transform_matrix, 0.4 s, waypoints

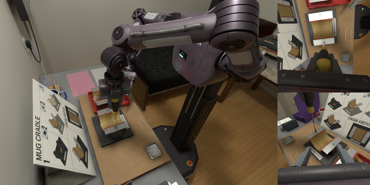R 441 -99 170, 59 66 -46, 74 -67 0, 70. L 524 59 259, 0 0 -100, -98 22 0, 29. Base. Camera 666 485 735, -37 -64 -67, -90 44 8
right matrix: 0.310 0.744 0.592 0.441 0.346 -0.668 0.659 -0.099 0.886 0.000 -0.464 0.170; gripper: 0.070
left matrix: -0.216 -0.976 0.003 0.524 -0.976 0.216 0.001 0.059 -0.002 -0.003 -1.000 0.259; gripper: 0.029
base: 0.000 0.000 0.000

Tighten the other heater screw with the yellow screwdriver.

right matrix: 0.311 0.744 0.591 0.441 0.347 -0.668 0.658 -0.099 0.885 0.000 -0.466 0.169
left matrix: -0.285 -0.959 0.008 0.524 -0.959 0.285 0.002 0.059 -0.004 -0.007 -1.000 0.265; gripper: 0.000
